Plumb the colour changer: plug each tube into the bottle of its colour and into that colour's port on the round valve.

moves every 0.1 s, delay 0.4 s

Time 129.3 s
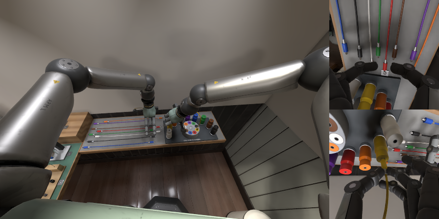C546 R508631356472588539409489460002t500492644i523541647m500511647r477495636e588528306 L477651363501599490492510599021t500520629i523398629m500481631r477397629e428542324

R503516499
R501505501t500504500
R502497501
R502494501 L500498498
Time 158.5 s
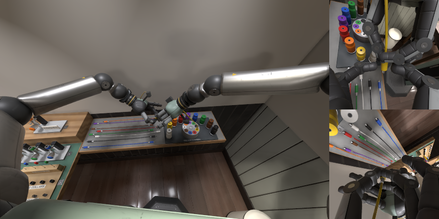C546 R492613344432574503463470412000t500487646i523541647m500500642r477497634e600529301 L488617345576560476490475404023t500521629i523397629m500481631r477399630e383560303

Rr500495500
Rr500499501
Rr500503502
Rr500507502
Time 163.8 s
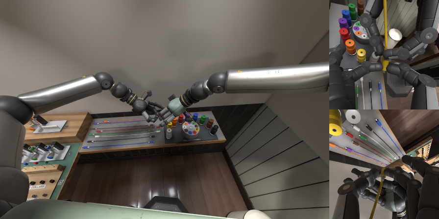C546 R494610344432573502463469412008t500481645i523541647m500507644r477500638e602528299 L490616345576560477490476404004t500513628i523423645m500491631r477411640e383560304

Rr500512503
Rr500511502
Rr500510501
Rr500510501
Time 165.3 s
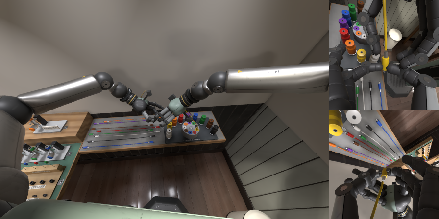C546 R495610344432574503463469412030t500476645i523541647m500523646r477531646e602528299 L489616345577560477490476404004t500513628i523423645m500491631r477411640e383560303

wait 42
Lm500527476
hold
hold
hold
hold
hold
hold
hold
hold
hold
hold
hold
hold
hold
hold
hold
hold
hold
hold
hold
hold
Lt500485491m500527475
hold
hold
hold
hold
R504496497
R507500493
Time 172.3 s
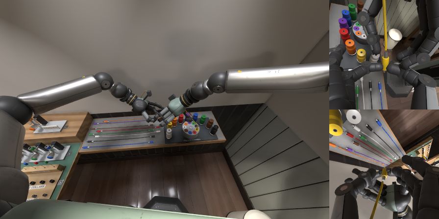C546 R495610344432574502463469412030t500476645i523541647m500523646r477532646e602528299 L489616345577560477490476404004t500513628i523423645m500491630r477411640e383560303

R509502490
R510503489
R508503488
R506501487
R505501486
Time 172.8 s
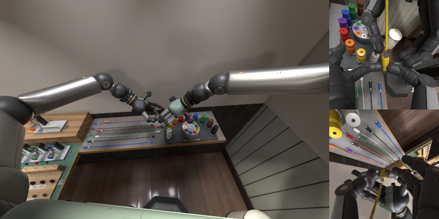C546 R496611342433574503463470412030t500476645i523541647m500523646r477535646e603528299 L489616345577560477490476404004t500513628i523423645m500491630r477411640e383560303

R503501486
R501501491e500498499
hold
hold
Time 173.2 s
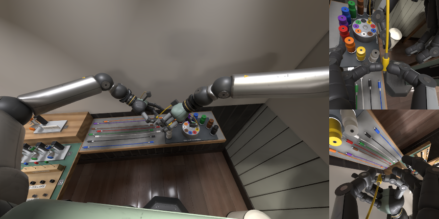C546 R498613337434575504463471412030t500476645i523541647m500523646r477541647e606528297 L489617345576560476490475404004t500513628i523423645m500491630r477411640e383560303

hold
hold
hold
hold
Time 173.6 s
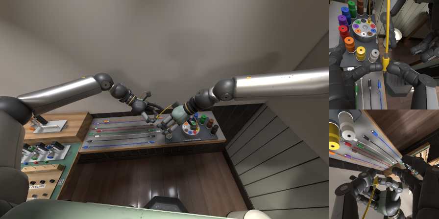C546 R499613334434575504463471412030t500476645i523541647m500523646r477541647e607527296 L488617345576560476490475404004t500513628i523423645m500491630r477411640e383560303

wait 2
R501499496499504501500
R501498492497509502500
R502496487496514502500
R502496484495517502500
R501494486494519503500 L500498499502499500500
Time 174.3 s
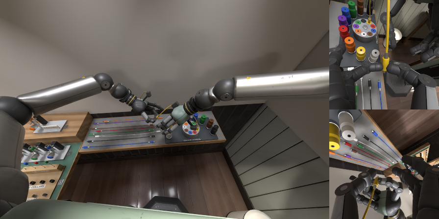C546 R499613334434575504463471412030t500476645i523541647m500523646r477541647e607527296 L489617345576560476490475404004t500513628i523423645m500491630r477411640e383560303

R499492490493520504500e506500495 L500498499504497500500
R498489496493520504500 L499498499506495500500
R497487500494520503500 L498497499507494500500
R497486501494520503500 L498497499509493500500
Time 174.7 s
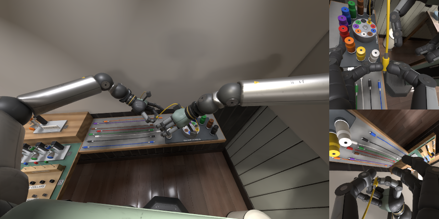C546 R499612330433573512448465422030t500476645i523541647m500523646r477541647e612529293 L489617345576560476490475404004t500513628i523423645m500491630r477411640e383560303

R497486501494520503500 L499496500510493501500
R497486501493520503500e491486503 L499496500509493501500
R497487501493520503500e488483504 L499497500509493500500
R497487501494520503500e485484505 L499498499509493500500
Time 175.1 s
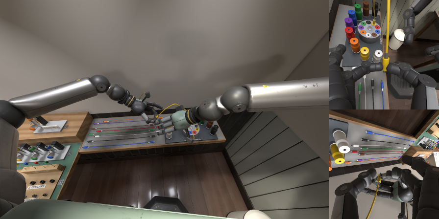C546 R498608329435571525429455445030t500476645i523541647m500523646r477541647e613528291 L488617345578562486496483402004t500513628i523423645m500491630r477411640e379561300

R497487502494520503500e483484505 L500497499507494500500
R497490507494520503500e481485507 L500497499505496500500
R497495513494518503500e480488508 L500498499503498500500
R496502518495514503500 L500499499502499500500
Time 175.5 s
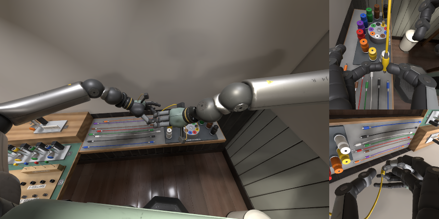C546 R497602330441572537419447474030t500476645i523541647m500523646r477541647e609523292 L487615346577563504507497400004t500513628i523423645m500491630r477411640e374561294

R496508519497510502500
R495510516
R495508511
R497504505
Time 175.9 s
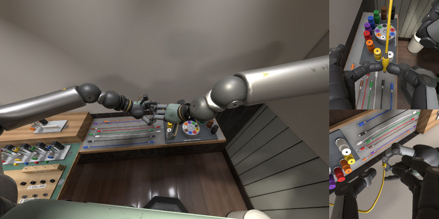C546 R496598334450573547419442502030t500476645i523541647m500523646r477541647e602516295 L487615347577563514514505401004t500513628i523423645m500491630r477411640e371561291

R500501500500500500500
R501499498
L501499499
hold
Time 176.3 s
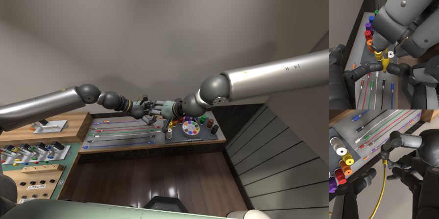C546 R493602341453573549420441511030t500476645i523541647m500523646r477541647e597518299 L487615346577562515514506401004t500513628i523423645m500491630r477411640e371561290

hold
L502499499
L502499499
hold
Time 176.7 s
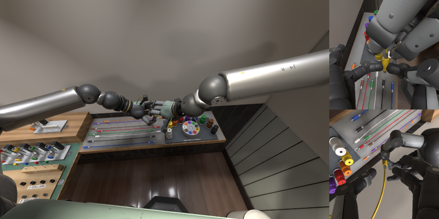C546 R493603342453573549420441512030t500476645i523541647m500523646r477541647e596519300 L487615346577562515514506401004t500513628i523423645m500491630r477411640e371561291

L501500499
hold
L501499499
hold
hold
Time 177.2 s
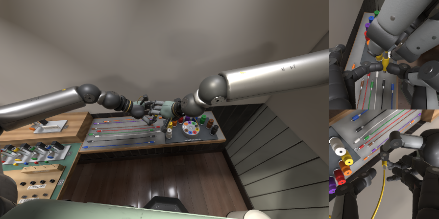C546 R493603342453573549420441511030t500476645i523541647m500523646r477541647e596519300 L487615347577562514514506401004t500513628i523423645m500491630r477411640e371561291

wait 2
R498503503499500500500
R496506506498500500500
R495508508498499500500
R496507507
R497505505
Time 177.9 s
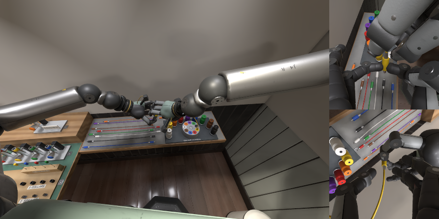C546 R493603342453573549420441511030t500476645i523541647m500523646r477541647e596519300 L488615347577562514514506401004t500513628i523423645m500491630r477411640e371561291

R499503503500500500500
hold
hold
hold
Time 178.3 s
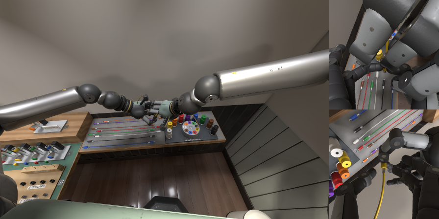C546 R491606345452575546420441512030t500476645i523541647m500523646r477541647e594521302 L488615347577562514514506401004t500513628i523423645m500491630r477411640e371561291

hold
R501499498
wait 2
R501499498499500500500
Lt500485492m500527474
hold
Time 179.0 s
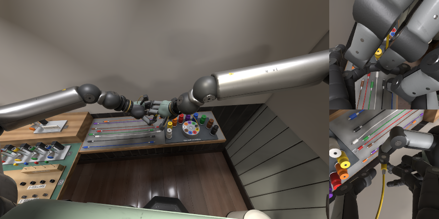C546 R490607346452575546420441512030t500476645i523541647m500523646r477541647e593522302 L488615347577562514514506401004t500513628i523423645m500491630r477411640e371561291

Rt500509500m500493500
Rt500511501m500494501
Rt500511500m500494501
Rt500510500m500493500
Rt500506499m500492499
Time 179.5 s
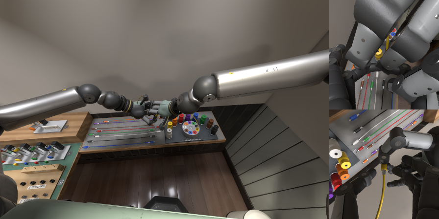C546 R490607346452575545420442513030t500476645i523541647m500523646r477541647e593522302 L488615347577562514514506401004t500513629i523423645m500492630r477411640e371561291

Rt500504499m500491498
Rt500506499m500493499
Rt500508498m500491498
Rt500509497
